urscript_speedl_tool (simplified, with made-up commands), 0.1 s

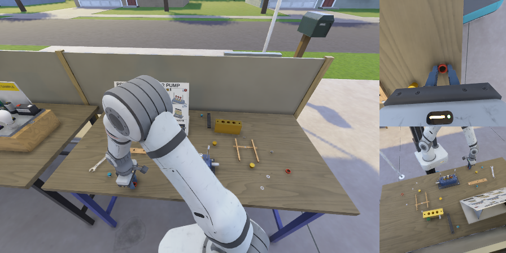R -269 688 351, 0 100 0, -8 0 -100, 23. Base. Camera 703, 0 67 74, 100 0 0

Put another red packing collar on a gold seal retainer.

speedl(in_tool([0.019, -0.013, -0.104, 0.00, 0.00, 0.00]), a=5)
rq_move(255)
set_base([0.000, 0.000, 0.00])
